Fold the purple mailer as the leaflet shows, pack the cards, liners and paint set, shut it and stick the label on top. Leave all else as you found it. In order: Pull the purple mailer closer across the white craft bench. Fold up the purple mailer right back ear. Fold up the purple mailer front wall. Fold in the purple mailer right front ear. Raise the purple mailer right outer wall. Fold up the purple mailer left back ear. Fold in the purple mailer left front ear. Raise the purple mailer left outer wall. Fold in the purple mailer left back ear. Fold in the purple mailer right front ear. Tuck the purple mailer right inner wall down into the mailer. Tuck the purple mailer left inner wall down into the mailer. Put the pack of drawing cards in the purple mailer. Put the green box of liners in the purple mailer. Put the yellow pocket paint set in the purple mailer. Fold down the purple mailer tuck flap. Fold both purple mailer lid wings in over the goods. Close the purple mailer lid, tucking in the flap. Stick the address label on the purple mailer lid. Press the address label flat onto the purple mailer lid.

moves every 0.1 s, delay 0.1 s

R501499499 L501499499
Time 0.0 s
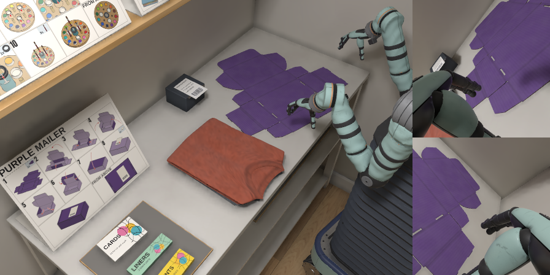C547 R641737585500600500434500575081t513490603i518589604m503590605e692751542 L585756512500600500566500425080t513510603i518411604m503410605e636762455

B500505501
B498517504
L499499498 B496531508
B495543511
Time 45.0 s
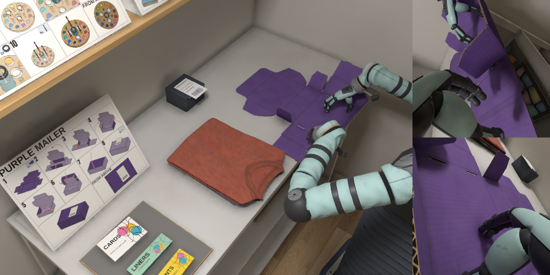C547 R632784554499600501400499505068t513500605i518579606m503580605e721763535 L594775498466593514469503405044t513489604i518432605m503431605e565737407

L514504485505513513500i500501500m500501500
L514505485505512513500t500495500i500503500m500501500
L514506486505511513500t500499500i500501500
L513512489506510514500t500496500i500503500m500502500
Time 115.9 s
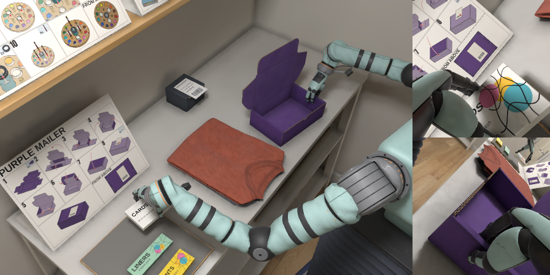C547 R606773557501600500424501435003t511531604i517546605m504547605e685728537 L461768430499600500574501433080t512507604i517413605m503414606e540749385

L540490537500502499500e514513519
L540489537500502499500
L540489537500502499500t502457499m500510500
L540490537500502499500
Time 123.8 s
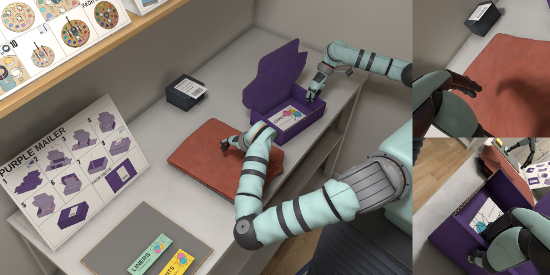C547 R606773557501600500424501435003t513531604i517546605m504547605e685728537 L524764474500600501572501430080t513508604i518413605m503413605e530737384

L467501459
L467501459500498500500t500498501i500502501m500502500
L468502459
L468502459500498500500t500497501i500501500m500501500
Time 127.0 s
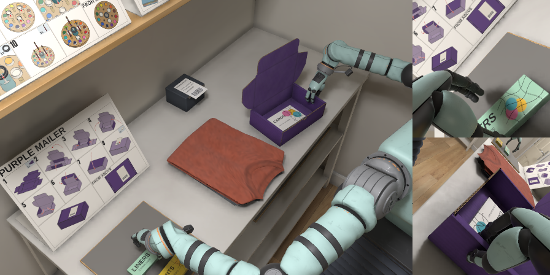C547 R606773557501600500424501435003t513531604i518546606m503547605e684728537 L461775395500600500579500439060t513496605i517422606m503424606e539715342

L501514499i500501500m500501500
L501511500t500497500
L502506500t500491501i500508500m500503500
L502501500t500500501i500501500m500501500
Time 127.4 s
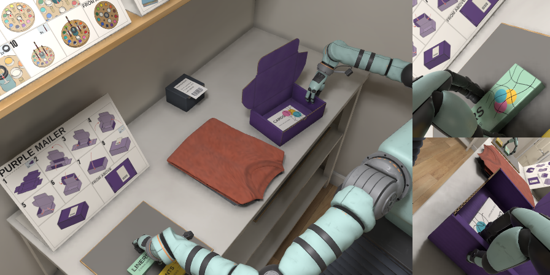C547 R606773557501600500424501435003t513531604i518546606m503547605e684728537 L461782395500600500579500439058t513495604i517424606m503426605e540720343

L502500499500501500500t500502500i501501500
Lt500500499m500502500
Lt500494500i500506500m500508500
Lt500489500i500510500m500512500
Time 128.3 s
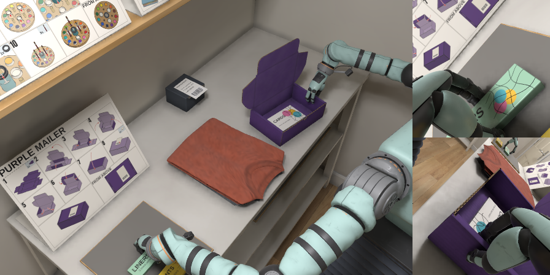C547 R606773557501600500424501435003t513531604i518546606m503547605e684728537 L461782395499600500579501438043t513490605i518434606m503434606e540720344

Lt503464489i499522494m500513496
Lt504460486i499524493m500514496
L501499500t504459485i499525493m501515496
L501490500t504462486m501515496
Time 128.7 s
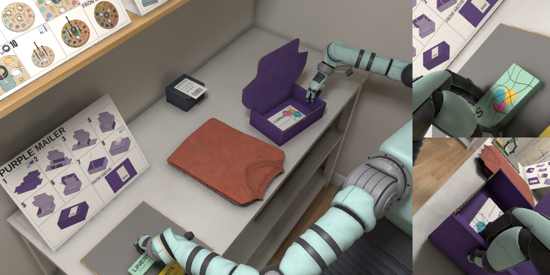C547 R606773557501600500424501435003t513531604i518546606m503547605e684728537 L461782395500600500579500438038t513487604i517436605m503436605e540720344

L502479501t503465488i500522494m501514496
L510475511t502471492i500519496m500512497
L519475524500501500500t501479495i500513497m500509498
L526481534500502500500t501487498i499508499m500506499
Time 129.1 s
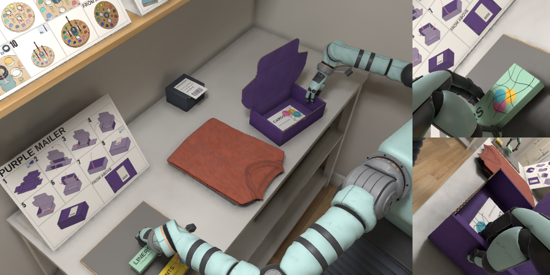C547 R606773557501600500424501435003t513531604i518546606m503547605e684728537 L463774398499600500579500438038t513487604i518436605m503436605e539715342

L530486540500502500500t501491499i500506499m500505499e497498503
L532489542500502500500t501491499i500505499e495503507
L532490542501503500500t501486498i500508499m500506499
L532490541501503499500t501478496i499512498m500508498
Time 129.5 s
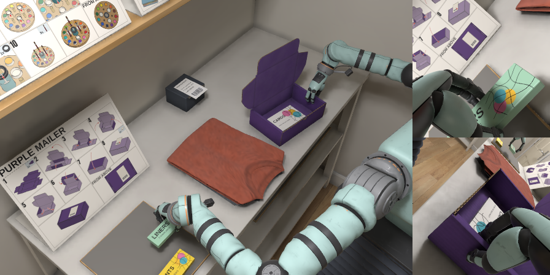C547 R606773557501600500424501435003t513531604i518546606m503547605e684728537 L476769416499600499577500436040t513489604i518436605m503436605e538713342

L532490541500502499500t502469492i499518496m500512497
L532489542500502500500t502467490i499520495m501513496
L532489542501503500500
L531489541t502469491i500519495
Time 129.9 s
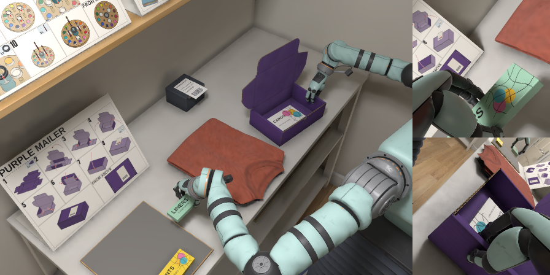C547 R606773557501600500424501435003t513531604i518546606m503547605e684728537 L490765435499600499574500433038t513487604i517436605m503436605e534715349

L531490541500502499500t502472493i500518496m500512497
L532490541500503499500t501474494i500516497m500511497
L532491541501503500500t501478495i499514497m500510497
L532492541501502500500t501481496i499511498m500508498
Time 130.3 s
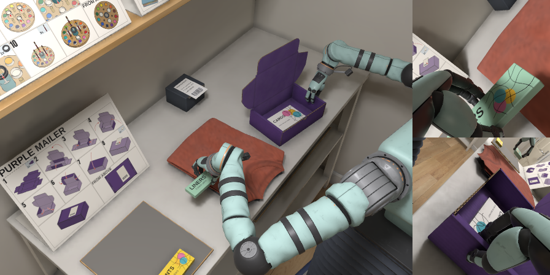C547 R606773557501600500424501435003t513531604i518546606m503547605e684728537 L503762453500600499572500431038t513487605i518436605m504436606e529721361

L533494541500502500500t501484497i500509498m500507498e496520544
L534496541500502500500t500485497
L534498540501502500500t501483497i500510498m500508498
L534498539501502500500t501477496i499513498m500509498
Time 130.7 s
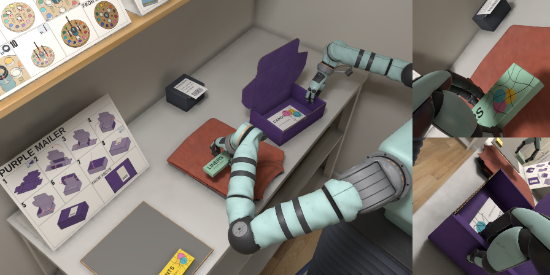C547 R606773557501600500424501435003t513531604i518546606m503547605e684728537 L517760472499600500570500429039t513488604i518436605m503436605e527729380

L534498540500502499500t502472493i499516496m500511497
L534499540500502500500t502470492i499518496m501512497
L534499540501502500500
L534498539501502500500t502472493i500517496
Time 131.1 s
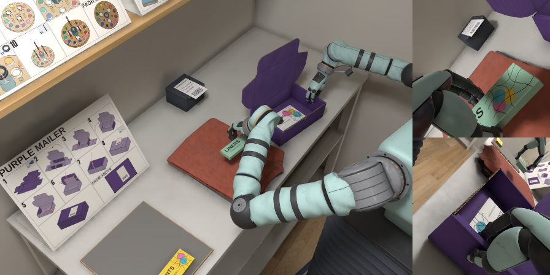C547 R606773557501600500424501435003t513531604i518546606m503547605e685728537 L532761490499600499568500427038t513487604i517436605m503436606e529734400

L534498539500502500500t501473493i500516496
L534499539500502500500t501475494i500515497m500511497
L534499539501502500500t501477495i500513497m500510497
L535499538t501479496i500512498m500509498
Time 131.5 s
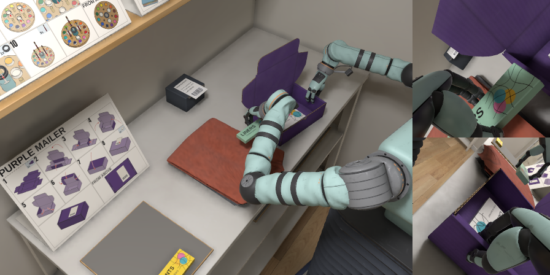C547 R606773557501600500424501435003t513531604i518546606m503547605e685728537 L547761509500600499566500425038t513488605i518436605m504436606e536736421

L536500537501501500500t501480496
L536501536i499511498
L537501536t501481496
L537501535e530487535
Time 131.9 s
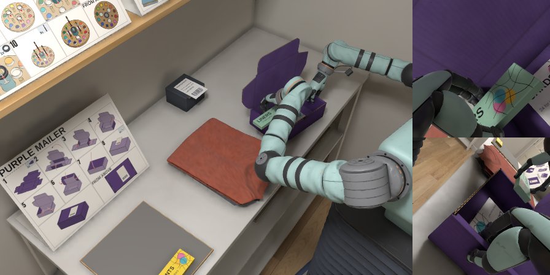C547 R606773557501600500424501435003t513531604i518546606m503547605e685728537 L562762526499600499565500424039t513488605i518436605m504436606e548734439

L536501534t501478496i499513498m500510497e531484533
Rt507537477m500490496 L532501530t501476495i500514497e530485528
L525500524t502475494i500515497m500511497
L514499513m500510497
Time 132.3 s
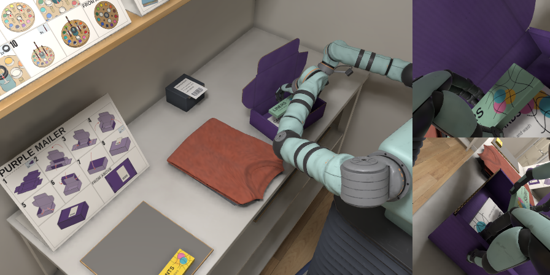C547 R606773557501600500424500435003t513531604i518546606m503547605e685728537 L578763541499600499565500424039t513488604i518436605m504436606e562728453

Li499514497
hold
Lt501476495
hold
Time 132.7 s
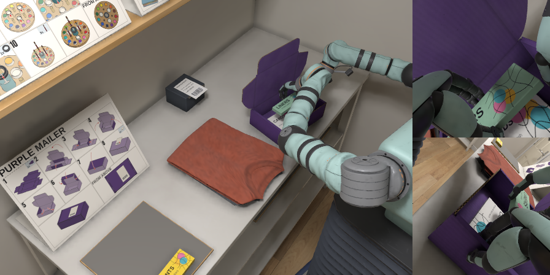C547 R606773557501600500424501435003t513531604i518546606m502547605e685728537 L580763543499600500565500424038t513488604i518436605m503436606e566726456

Lt501478495i500513497
Lt501479496i500512498
L498499498m500509497
Lt501480496i500511498
hold
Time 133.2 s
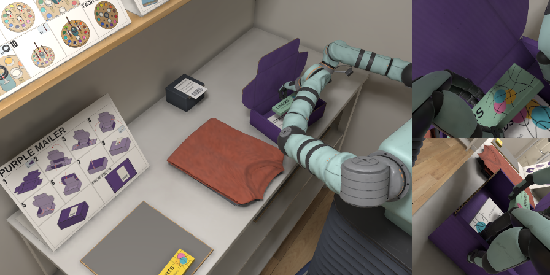C547 R606773557501600500424500435003t513531604i518546606m502547605e685728537 L579763543500600500565500424039t513488605i518436605m503437605e565727456

L500498498
Lt501477495i499513497
L500504498t501476495i499514497m501510497
L500517498
L500527498
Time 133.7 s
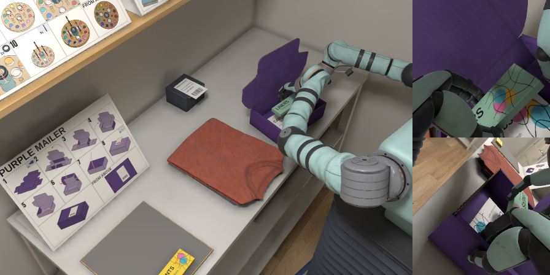C547 R606773557501600500424501435003t513531604i518546606m502547605e685728537 L579765543500600500565500424039t513488604i517436605m503437605e565727456

L500530499
L500528499
L500520498
L499511498t500487498i500508499m500506499
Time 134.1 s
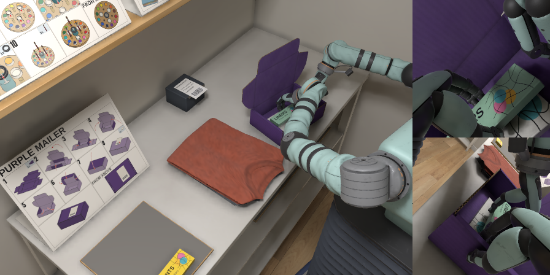C547 R606773557501600500424500435003t513531604i518546606m502547605e685728537 L579778543500600499565500424039t513488604i517437605m504437605e568731455

L500504498t500499500i500501500m500501500
L500501498t500501500i500499500m500499500
Lt500501500i500498500m500498500
Lt500501500i500497500m500497500
Lt500502500i500496500m500497500
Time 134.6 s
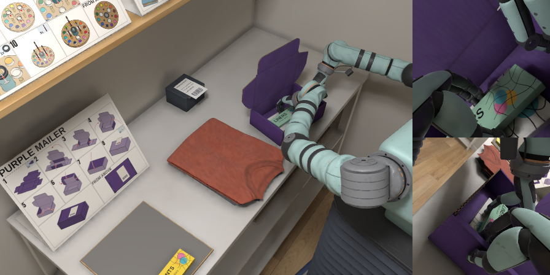C547 R606773557501600500424501435003t513531604i518546606m502547605e685728537 L579780543499600500565500424043t513491604i517435605m504435605e569732454

Lt500506500i500491500m500491500
Li500490500m500490500
Lt500506500i500490500m500490500
hold
L500496498t500504500i500496500m500495500
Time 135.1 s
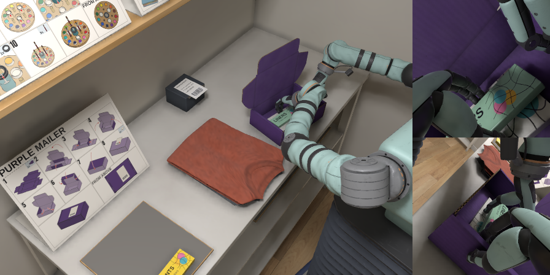C547 R606773557501600500424500435003t513531604i518546606m502547605e685728537 L579780543500600500565500424055t513494605i518426605m504427605e569732454

L500486498i500501500
L500473498t500501500i500502500m500501500e493491503
L499460497t500498500i500503500m500503500e491487504
L494459489t500496500m500502500
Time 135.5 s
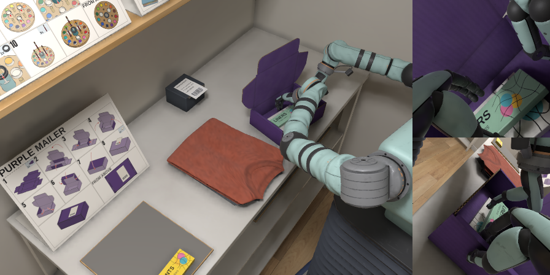C547 R606773557501600500424500435003t513531604i518546606m502547605e685728537 L579774543500600500565500424061t513498605i518424605m504422605e567730455

Rt506537477m502490495 L484470474500499500500t500499500i501500500m500501500
L477484462500498500500i500499500
L472494456499498500500
L471500453499498500500t500502500i500499500m500499500e471517465
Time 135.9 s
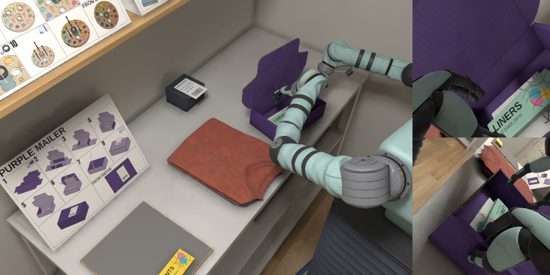C547 R606773557501600500424500435003t512531604i518546606m502547605e685728537 L573762533500600501566501425058t513495605i518425605m504425605e557733448

L471502453499497500500i500499500e472514462
Rm501489494 L470503453499497500500t500502500i500498500m500498500
L470502453499498500500m500499500
L471502452499498500500t500502500m500499500
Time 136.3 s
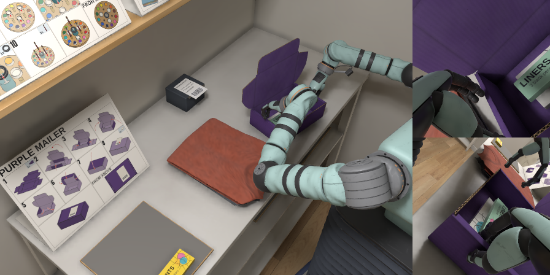C547 R606773557501600500424500435003t512531604i518546606m502547605e685728537 L561762513500600501569501427060t512497605i518424605m504424605e545740431

L470502453499497500500i500499500
L470502453498497500500t500502500i500499500m500498500
L470502453499497500500i500499500e482496452
L471503453499498500500i500498500
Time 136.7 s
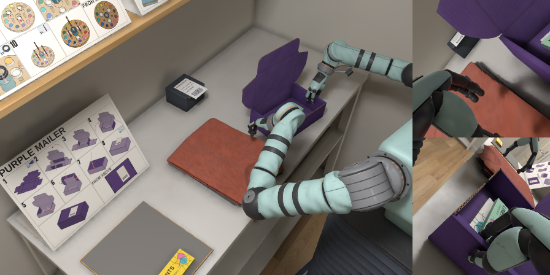C547 R606773557501600500424500435003t512531604i518546606m501547605e685728537 L548763493500600501571501430063t512499605i518423605m504423605e537743410

L471503453499498500500t500501500
L470502453499497500500t500502500m500499500
L470501453
L471501454499498500500i500499500m500498500
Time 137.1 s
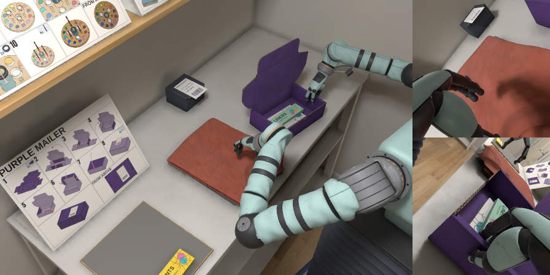C547 R606773557501600500424501435003t512531604i518546606m501547605e685728537 L535765472500600500573500432066t512500605i518421605m504421605e531739386

L471502454500497500500
L471502454500497500500t500501500i500498500m500498500
L472502453
L472502454499498500500t500502500
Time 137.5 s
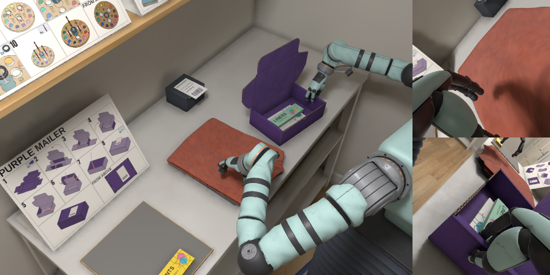C547 R606773557501600500424501435003t512531604i518546606m501547605e685728537 L522766452500600500576500435069t512502605i518420605m504420605e532728362

L471501454499497501500i500499500m500499500
L471501454500497501500i500499500m500498500
L472502454500497500500
L472502454t500501500i500499500
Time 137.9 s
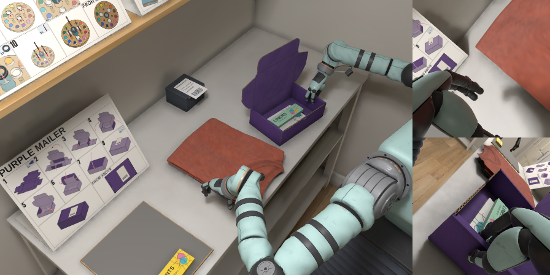C547 R606773557501600500424501435003t512531604i518546606m501547605e684728537 L509767431500600500578500437073t512504604i518418605m504418605e537713343

L472501454499498500500e517480478
L472501454499497501500t500501500i500499500m500499500
L472502454500497501500i500499500
L473502455500497500500t501501500i500499500m500498500
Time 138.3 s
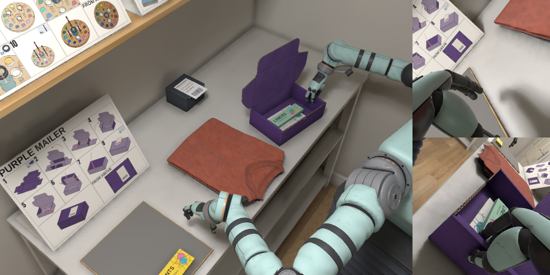C547 R606773557501600500424501435003t512531604i518546606m501547605e684728537 L496768411500600500580500439075t512505604i518417605m503417605e545703332

L474502456i500499500
L475501459499498501500t500501500i500499500
L477501462499498501500t500501500
L483500470
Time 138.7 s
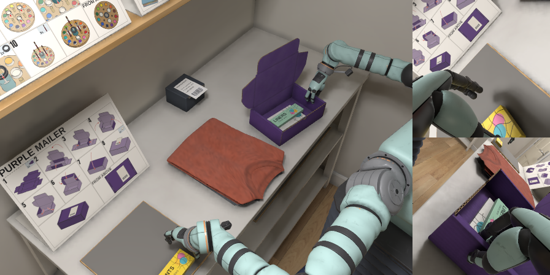C547 R606773557501600500424501435003t512531604i518546606m501547605e684728537 L484770392500600500582500442078t513506604i518415605m503415605e550698328

L492499485500499500500
hold
hold
hold
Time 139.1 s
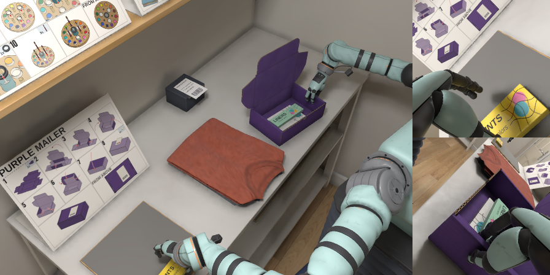C547 R606773557501600500424501435003t512531604i518546606m501547605e684728537 L479770384500600500582500443079t513507604i518415605m503415605e551697328

hold
L502498501
L503498501
Rt506536477m503488493
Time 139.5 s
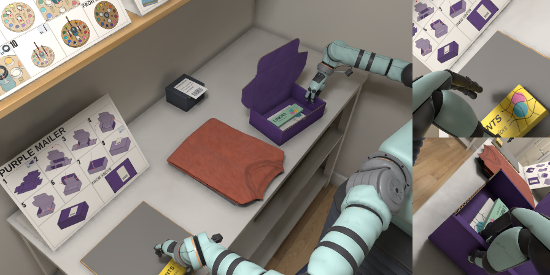C547 R606773557501600500424501435003t512531604i518546606m501547605e684728537 L480770384500600500582500443079t513506604i518415605m503415605e551697328

hold
hold
L500509499t500498500i500502500m500501500
L499519498t500492501i500505501m500503500
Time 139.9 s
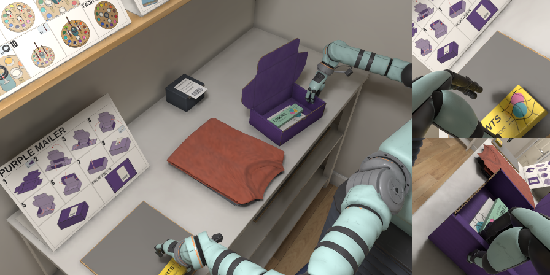C547 R606773557501600500424501436003t512531604i518546606m504547605e684728537 L480771385500600500582500443078t513506604i518415605m503415605e551697327

L499520498t500497500i500502500m500501500
L500517498499501500500t500488501i500508501m500505500
Rm500489494 L501514499t500501499i500500499m500503500
L501511500t500495500i500503500
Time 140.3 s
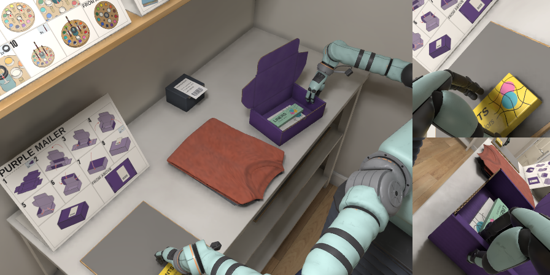C547 R606773557501600500424501436003t512531604i518546606m504547605e684728537 L479780384500600499582499443066t513498605i518421606m504419605e549702329

L501506500t501483499i499511500m500507500
Lt500502500i499500500m500501501
Li500498500
Lt500502499i500499499m500502500
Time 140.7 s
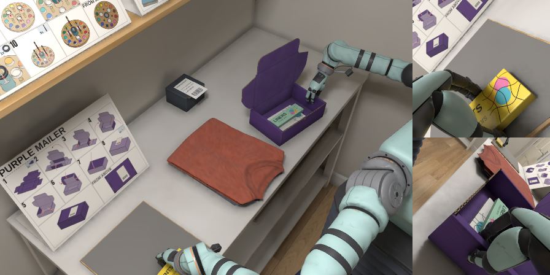C547 R606773557501600500424501436003t512531604i518546606m503547605e684728537 L479782384500600499582500443056t513493605i517425606m503423605e549705330

Lt500495499i501507499m500508500
Lt500491499i500510499m500505500
Lt500496500i500505500m500505500
Lt500501500i500501500m500505500
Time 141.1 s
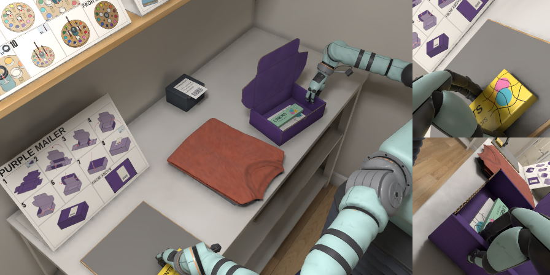C547 R606773557501600500424501436003t512531604i518546606m503547605e684728537 L479782384499600500582500443053t513493604i518428605m503427605e549705330

Lt500501500
Lm500505500
Lm500505500
hold
Lt500491500i500506500m500502500
Lt501475497i500516499m500507499
Lt503461491i499525496m500512498
L502499498t504459488i499527494m500514497
Rt507536477i498474485 L502489498t504459487i499528493m500516497
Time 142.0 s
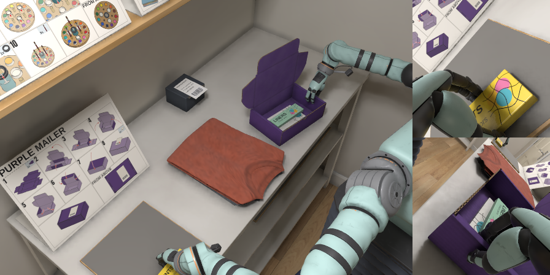C547 R606773557501600500424501436003t512531604i518546606m503547605e684728537 L479782384500600500582500443049t513491604i518430605m503429605e549705330

L502479501t503461488
L508475514t503464490i500525495m501514498
L516476528500501500500t502469492i500521496m501511498
L521481538500503500500t501476496i500517498m501509499
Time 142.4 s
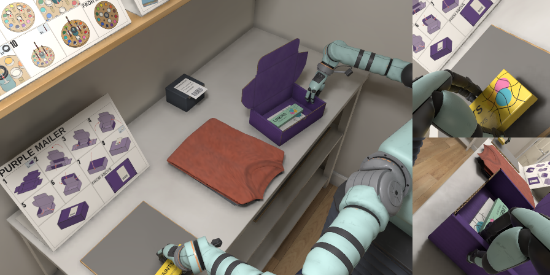C547 R606773557501600500424501435003t513531604i518546606m503547605e684728537 L480775386500600499582500443048t513491605i517430605m503430605e549700329

L524487544501503500500t501483497i499512499m500506499
L525490546501503500500t501487499i499509500m500505500
L525490546500503500500t501489499i500508500m500504500
L524489546500503500500t501487499i500510499m500505499
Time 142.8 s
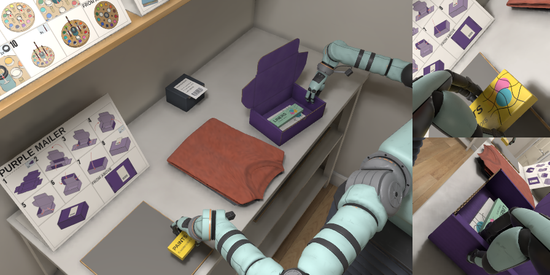C547 R606773557501600500424501435003t513531604i518546606m503547605e684728537 L490770405500600500580500439050t513492604i518430605m504429605e545700332

L524489546501503500500t501478497i500514498m500508498
L525489545501503500500t502468493i499521496m500511497
L525490545500503499500t503461489i499524495m500513497
L525490546500503499500
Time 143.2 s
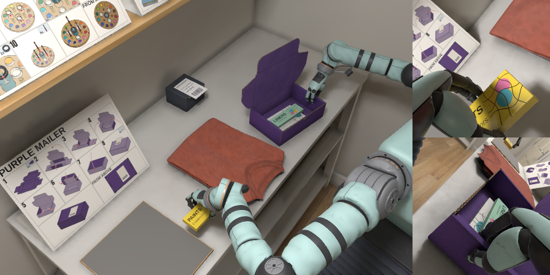C547 R606773557501600500424501435003t513531604i518546606m503547605e684728537 L500766426499600499577500436049t513493604i518431605m504430605e537704341

L525489546501503500500t503463490
L524489545501503500500t503466492i500522496m500511498
L525490546501503500500t502471494i500519497m500510498
L526492546501503500500t502476496i500515498m500508499
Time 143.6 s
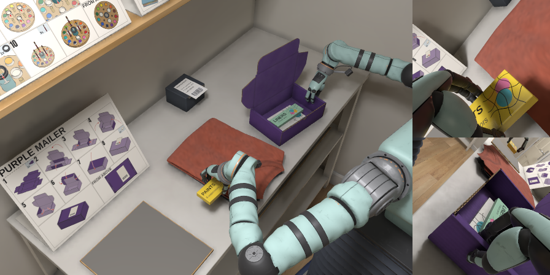C547 R606773557501600500424501435003t513531604i518546606m503547605e684728537 L510762446500600499574500433049t513492605i518431605m503430605e530716356

L527494545500503500500t501481497i499512499m500506499
L528496544500503500500t501484498i499510499m500505499
L529497544501503500500t501485498i500509499
L529498543t501482498i500511499m500506499
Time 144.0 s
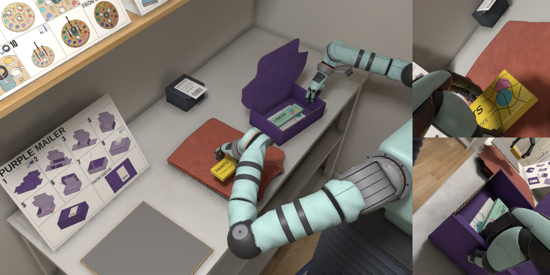C547 R606773557501600500424501435003t513531604i518546606m503547605e684728537 L521761466500600499571500430049t513492604i517430605m503430605e526726377

L529498543501502500500t501476496i500516498m500508499
L528498543500503500500t502471494i499519497m500510498
L528498543t502468493i499521496m501511498
L529499543501502500500
